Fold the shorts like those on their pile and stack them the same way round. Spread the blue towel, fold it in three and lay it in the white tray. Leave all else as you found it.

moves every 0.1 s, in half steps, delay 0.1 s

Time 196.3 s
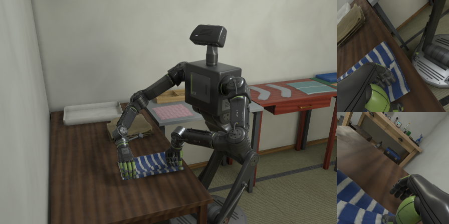C522 R453720587508597478532476408047t514516624i521578625m504578625r487579622l473581609e457658688 L511719606507598481533480408047t515484624i521422625m504422625r487422621l472419609e575655552

R509498485e505496483 L502476502504500501500m501500500l500501500
R511498486e505496481 L499474504504500503500t500495500i500502500m500501500
R511498486e507498481 L499474504504500503500t499500500i500501500m500499500r500501500l500502500
R511498484e510500479 L499478504t500496500i500503500m500501500
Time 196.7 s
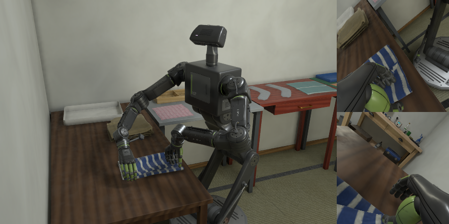C522 R455720584508597478533476408047t514516624i521578625m504578625r487579622l473581609e458657685 L511715607506598483533482407044t515482624i521424625m504423625r487422621l472420609e575653551

R509498483e510500479 L499484506504500501500t500499500m500504500r500503500l500503500
R509498483 L496490510504500501500t500494499i500503500m500502500
R511498484 L494494513504500501500t500498500i500503500m500504500r500504500l500504500
R511498484 L490494523506500501500t500495500i500503500m500501500
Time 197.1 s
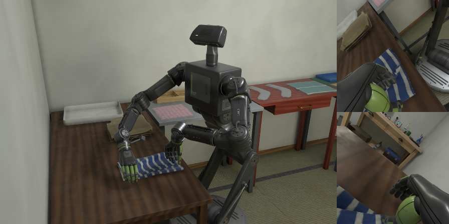C522 R456721580508597478532476408047t514516624i521578625m504578625r487579622l473581609e460657681 L511711608505599486533485407038t515479624i521427625m504425625r487425621l472423609e576652551

R509498485 L487496530506500503500t501488498i500507499m500503500r500504500l500504500
R508496489 L484496536506500503500t500499500i500501500m500501500
R508496491 L481496539506500501500t500493498i500505499m500504499r500504500l500504500
R507494493 L480496543506500501500t499503501i500501500m500504500
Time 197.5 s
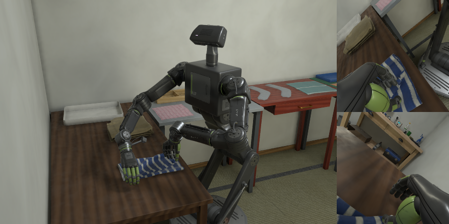C522 R458721576508597478533476408047t514516624i521578625m504578625r487579622l473581609e462657677 L508711613503599490533490406025t516470623i521432625m504428625r487429621l472428609e572654552

R507492495 L480498545506500503500t500500501i500503500m500504500r500504500l501504500
R507488497 L480498543506500503500m500504501r500503500
R507484497502500502500 L481498541506500503500t500498501i500503501m500504501r500504500l500504500
R507478497 L484496536506500503500m500504500
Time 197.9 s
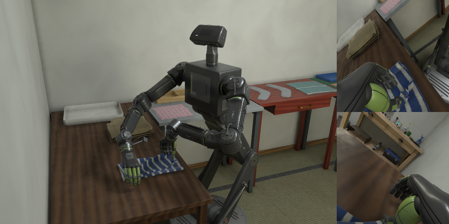C522 R460720574508597478533476408047t514516624i521578625m504578625r487579622l473581609e463657676 L503711622502600495533494406023t515472624i521435625m504433625r487434621l473432609e566658555

R507476497502500500500 L487496530506500503500t500494498i500502499m500501499r500504500l500504500
R506474499504500501500 L490498521t500497500i500504500m500504500
R506474501 L496498513504500501500t501491497i500506498m500503499
R506484503502500500500 L499498508504500501500t502483494i499510497m500505498
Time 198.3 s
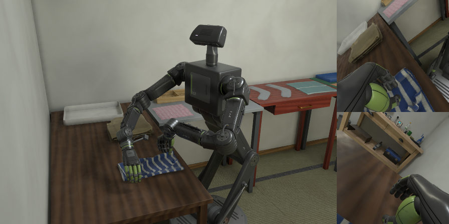C522 R461715573507598480533479408047t514516624i521578625m504578625r487579622l473581609e461653675 L499710628500600498533498406015t515467624i521438625m504436625r487438621l472437609e562660558

Lt500498500i500501500m500501500
R502496502 Lt500496499i500502500m500502500
Lt499506502i500497501m500499501
Rl500499500 Lt499508503i500496501
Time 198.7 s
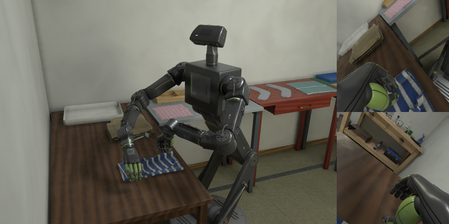C522 R461713573507598481533480408047t514516624i521578625m504578625r487579622l473581609e460652675 L499710629500600500533500406002t516459622i521443624m504440624r487439621l473437609e562660558

R498496510504500503500 L502500502500496500500i500496501m500499501
R497494520508498503500i500499500r500499500 L502500502500492500500t500504501r500501500
R492492533510496504500e483478513 L502502500500492500500t500501500m500501500
R488494545511496504500t501501500m500499500l500499500 L504504501500492500500
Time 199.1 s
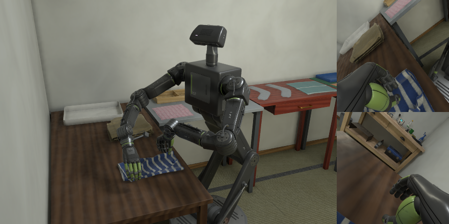C522 R460713575506598483534482407047t514516624i521578625m504578625r487578622l473580609e459651676 L499711629500600500536500407012t515466624i521440625m504439625r487439621l473437609e563661558

R485494550510498504500 L502506500500492500500i500501500
R487496553510498504500r500499500 L502506502500492500500i500499500l500501500
R485496552511496504500t500505500i500497500m500499500 L502508500500492500500t500495499i500501500m500501500
R485498552513496504500t500501500i500499500r500499500l500499500 L504510501500492500500t500499500i500499500m500499500
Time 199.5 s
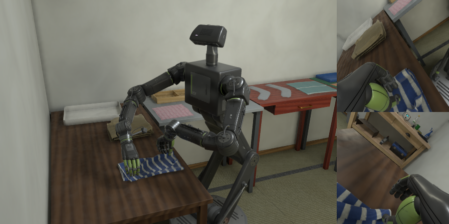C522 R457712585503600491536490407046t515517624i521577625m504577625r487578622l473579609e454646683 L499712629500600501541500409011t515466624i521440625m504440625r487440621l473437609e564662558

R485500554511496504500t500505500i500497500m500498500r500499500 L504510499498492500500t500496499i500502500m500501500
R484502556511496504500t500501500i500499500m500499500r500499500l500498500 L504510499498492502500t500501500r500501500l500501500
R482504558513496506500t500499500m500499500r500499500l500499500e487482530 L504510501500492502500t500498500i500501500
R482504556513496506500t500499500m500499500r500498500l500499500e487482526 L504510501500492500500t501493498i500503499m500502499
